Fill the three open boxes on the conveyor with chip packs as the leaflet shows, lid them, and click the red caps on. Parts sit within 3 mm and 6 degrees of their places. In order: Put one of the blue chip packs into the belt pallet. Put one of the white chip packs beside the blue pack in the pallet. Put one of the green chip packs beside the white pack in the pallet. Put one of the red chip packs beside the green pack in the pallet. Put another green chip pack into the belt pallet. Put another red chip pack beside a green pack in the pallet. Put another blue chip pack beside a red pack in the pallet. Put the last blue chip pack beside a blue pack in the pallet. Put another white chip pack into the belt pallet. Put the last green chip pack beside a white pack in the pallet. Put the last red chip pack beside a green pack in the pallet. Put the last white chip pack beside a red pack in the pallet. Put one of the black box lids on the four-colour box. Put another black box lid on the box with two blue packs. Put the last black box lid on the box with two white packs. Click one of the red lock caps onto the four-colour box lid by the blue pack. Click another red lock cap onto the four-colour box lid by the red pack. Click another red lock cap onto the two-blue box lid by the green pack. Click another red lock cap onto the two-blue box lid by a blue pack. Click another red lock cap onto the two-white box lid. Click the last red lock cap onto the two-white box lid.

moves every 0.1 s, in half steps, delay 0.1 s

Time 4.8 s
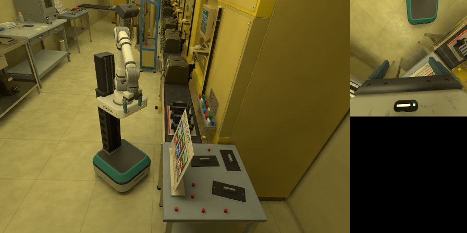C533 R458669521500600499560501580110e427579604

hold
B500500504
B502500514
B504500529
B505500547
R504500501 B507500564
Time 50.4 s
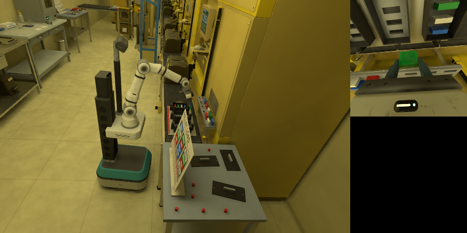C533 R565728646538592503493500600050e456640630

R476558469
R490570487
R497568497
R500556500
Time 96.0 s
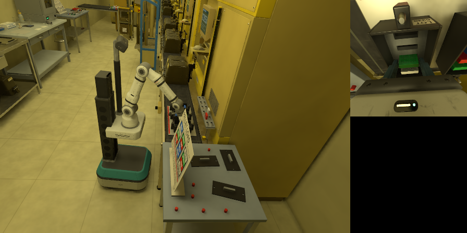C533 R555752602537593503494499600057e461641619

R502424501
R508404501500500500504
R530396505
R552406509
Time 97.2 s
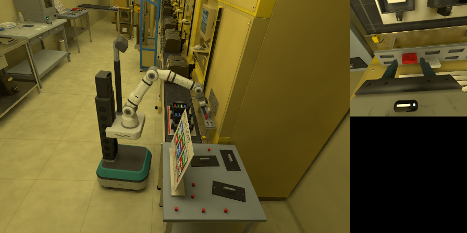C533 R595718610537593502494500600061e482650620

R524494505
R508498501
R500498500
hold
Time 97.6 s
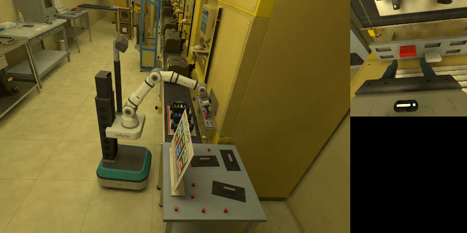C533 R599717610537593502494500600061e485652620

R500502500
R500512500
R498524499
R498534499
R499540497
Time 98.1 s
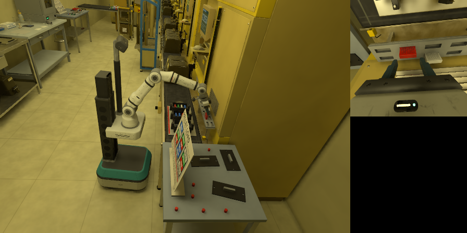C533 R599720610538593502494500600061e485652620

R501536498
R500524500
R500512500
R500504500
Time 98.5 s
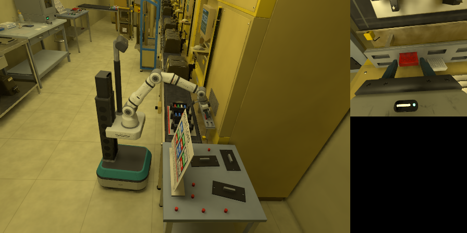C533 R599727610538593502494500600061e486653620

hold
R498498499500500500481
hold
R500500500
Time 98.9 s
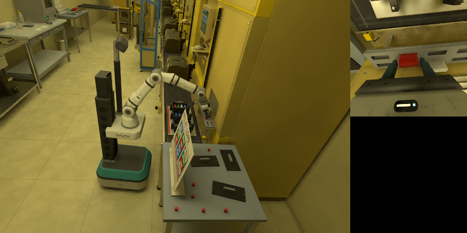C533 R599727610538593502494500600061e486653620

hold
hold
hold
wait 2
R500482500
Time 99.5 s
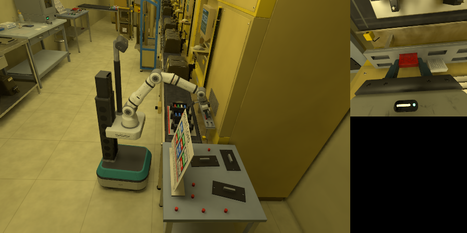C533 R599727610538593502494500600050e486653620

R496466500
R480462497
R460474493
R433494489
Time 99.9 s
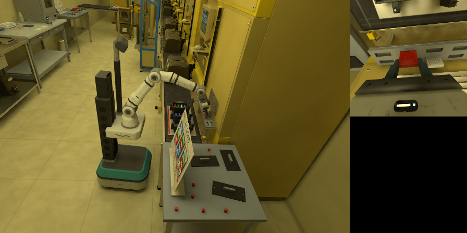C533 R595721609538593502494500600050e482650620

R411508487
R394516485
R389516483
R389518483
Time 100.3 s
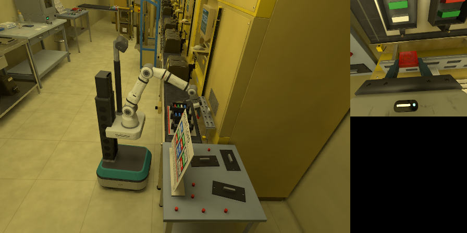C533 R575723606538592502494500600050e465642620

R389518483
R391520483
R399526484
R423542487
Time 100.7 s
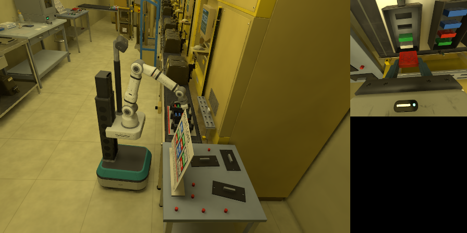C533 R553728603538592502494500600050e447638622

R450560491
R475572497
R492572499
R500560500
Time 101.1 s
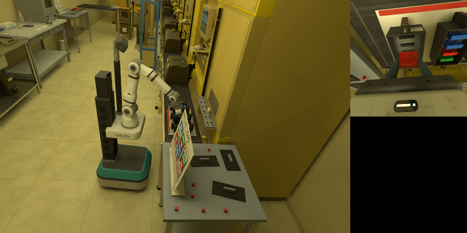C533 R546741601538593502494500600050e448638622

R502544501
R499522502
R500508500
hold
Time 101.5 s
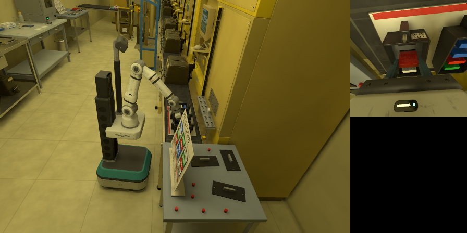C533 R546747601538593502494500600050e452639621

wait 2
R500502500
R501508498
R501512498
R501512498501500498500
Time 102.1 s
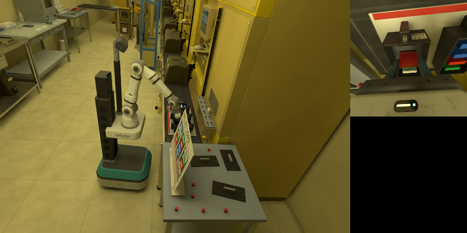C533 R546749601537593502494500600050e453639620

R500510500
R500512500
R500512500
R500512500
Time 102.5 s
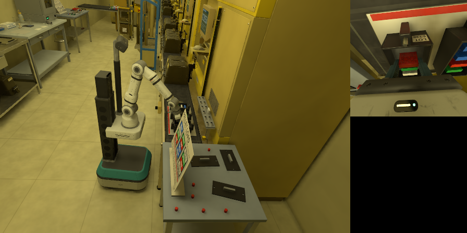C533 R546751601538592502494500600050e454639620

R500510500
hold
R500502500
hold
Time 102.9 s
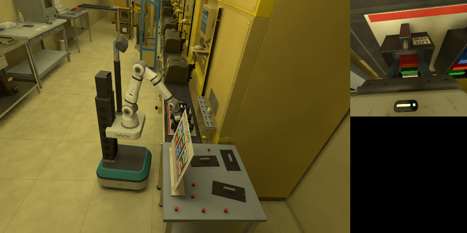C533 R547753601538592502494500600050e455640620

hold
R500500500500500500514
R500500500500500500507
hold
R500500500
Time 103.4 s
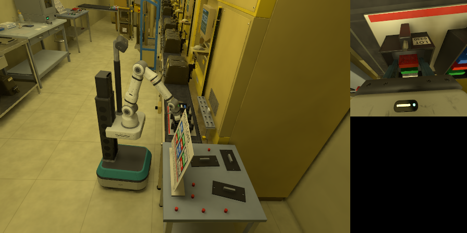C533 R547753601538592502494500600062e455640620

hold
hold
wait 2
R500480500
R500458500
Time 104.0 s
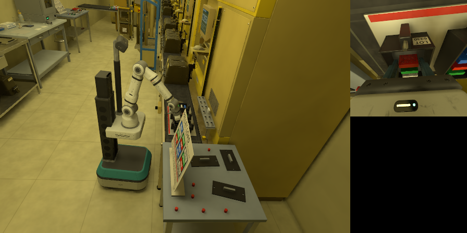C533 R547752601538592502494500600057e454639620

R504428501
R509414504
R531416514
R552430527501500503505
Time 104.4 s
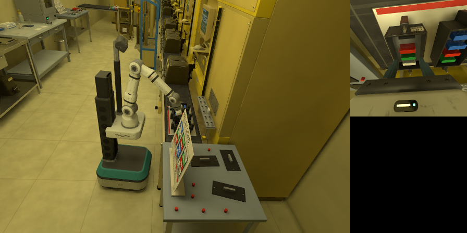C533 R549736602539592502494500600057e447638622

R577452539
R590466545500500500500
R596474550
R598474551
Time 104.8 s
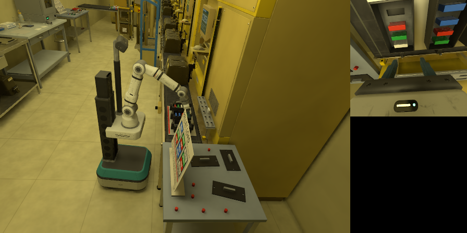C533 R564728610538593502494500600062e455639622

R599474549
R599474549
R596474550
R596474550500498500500
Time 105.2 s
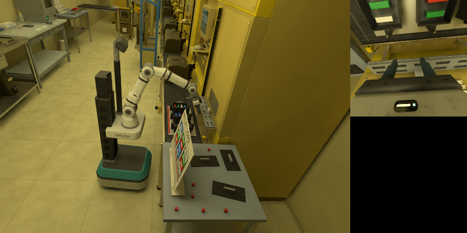C533 R586722622537593502494500600062e474646624

R593474547
R588476543
R566482534
R543488523
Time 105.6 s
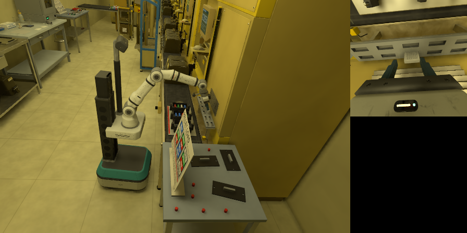C533 R604718631537593503493500600062e489654627

R520492510
hold
hold
hold
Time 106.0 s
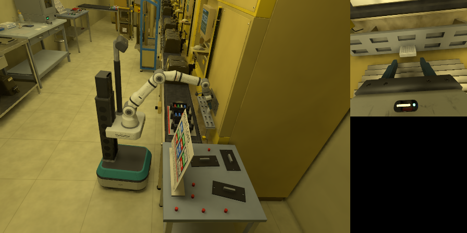C533 R606717632537593503493500600062e491656628

R500510500
R500524500
R500536500500502500500
R500542500
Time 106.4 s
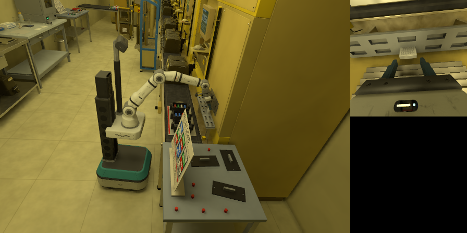C533 R606720632537593503493500600062e492656628

R500536500
R500526500
hold
R498504499
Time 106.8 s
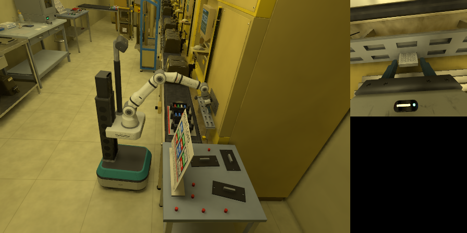C533 R606726632537593502494500600062e493657628

hold
R500500500498500499480
hold
R500500500500500500500
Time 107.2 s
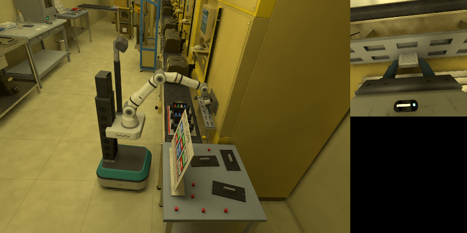C533 R606727632538593502494501600051e493657628

hold
hold
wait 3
R500482500
R496466499
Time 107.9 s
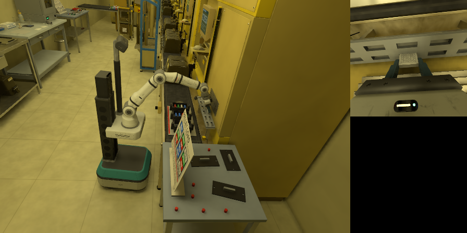C533 R606727632537593502494500600050e492657628

R483462493
R465472484
R440488472
R416502463
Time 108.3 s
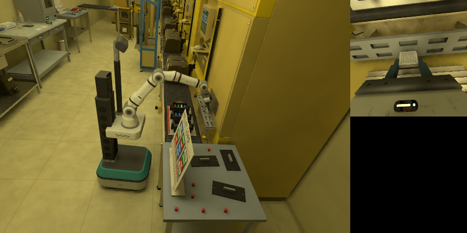C533 R602720630538593502494500600050e485652627

R403510458
R400512455
R398514454
R398514454
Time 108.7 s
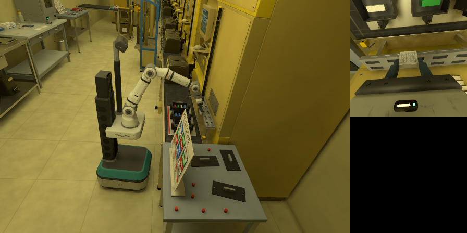C533 R582723621538592502494500600050e468643624

R397512456
R399512457
R400512455
R400514455
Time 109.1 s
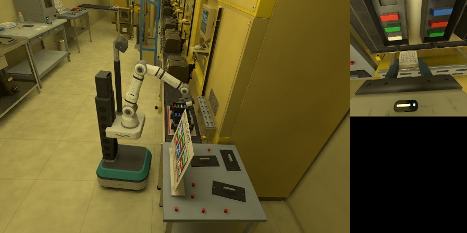C533 R561725611538592502494500600050e451638623

R403516456
R408522460500500500500
R432540470
R456558481
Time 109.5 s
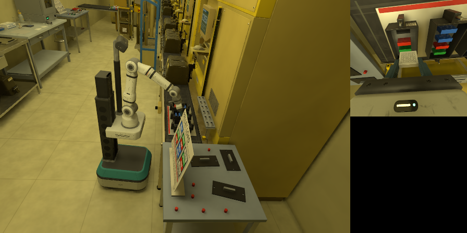C533 R542729603539592502494500600050e438637625

R480570490
R493570497
R500558500
R500544500
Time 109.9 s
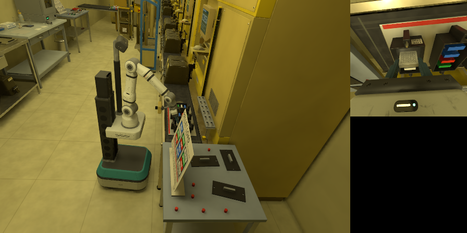C533 R538743601538593502494500600050e443637623

R500522500
R500508500
hold
hold
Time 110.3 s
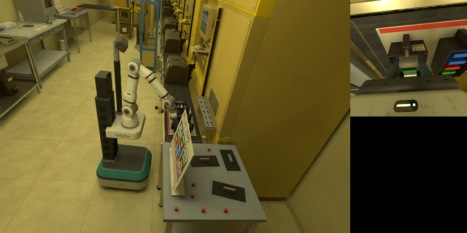C533 R538748601538592502494500600050e445638622

R500502500
R500506500499500502500
R501510498
R501512498
R500512500
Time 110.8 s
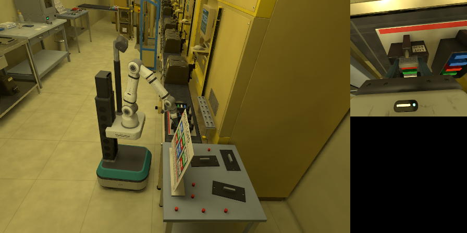C533 R538749601537593502494501600050e446638622

R500512500
R500510500
R500510500
R500510500
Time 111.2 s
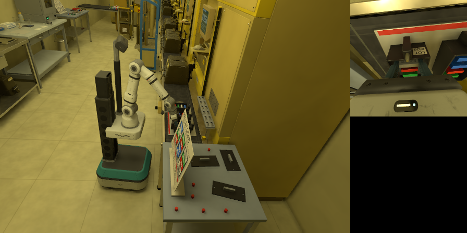C533 R539752601537593502494501600050e448638621

R500508500
hold
hold
R500500500500500500514
R500500500500500500507
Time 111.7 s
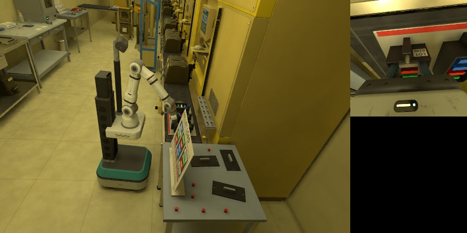C533 R539753601537593502494501600050e449638621

hold
hold
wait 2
R500498500
R500492500e500494500
